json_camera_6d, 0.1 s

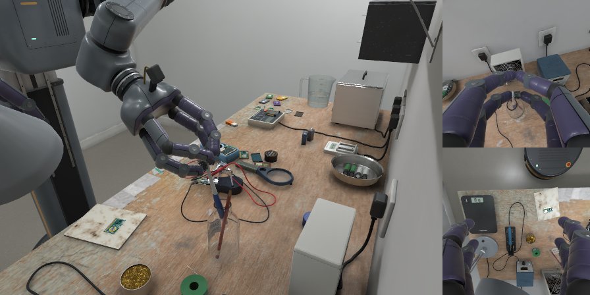R -379 3 464, 2 88 47, 51 -41 75, 151, tips 22 -87 176, 22 87 176, -22 87 176, -22 -87 176. L -29 17 505, 73 68 -12, -62 56 -55, 0, tips 22 6 175, 22 -10 176, -22 -16 176, -22 16 176. Camera 515, -2 -88 -47
{"right": {"position": [-0.379, 0.003, 0.464], "rotation": [-0.858, -0.223, 0.463, 0.514, -0.411, 0.753], "gripper": 0.151, "thumb": [0.022, -0.087, 0.176], "index": [0.022, 0.087, 0.176], "middle": [-0.022, 0.087, 0.176], "ring": [-0.022, -0.087, 0.176]}, "left": {"position": [-0.029, 0.017, 0.505], "rotation": [0.305, -0.474, -0.826, -0.617, 0.562, -0.550], "gripper": 0.000, "thumb": [0.022, 0.006, 0.175], "index": [0.022, -0.010, 0.176], "middle": [-0.022, -0.016, 0.176], "ring": [-0.022, 0.016, 0.176]}}

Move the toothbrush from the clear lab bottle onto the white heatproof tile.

{"right": {"position": [-0.379, 0.003, 0.464], "rotation": [-0.858, -0.222, 0.464, 0.514, -0.411, 0.753], "gripper": 0.151, "thumb": [0.022, -0.087, 0.176], "index": [0.022, 0.087, 0.176], "middle": [-0.022, 0.087, 0.176], "ring": [-0.022, -0.087, 0.176]}, "left": {"position": [-0.037, -0.013, 0.483], "rotation": [0.306, -0.473, -0.826, -0.616, 0.564, -0.551], "gripper": 0.000, "thumb": [0.022, 0.004, 0.174], "index": [0.022, -0.006, 0.175], "middle": [-0.022, -0.011, 0.174], "ring": [-0.022, 0.012, 0.174]}}
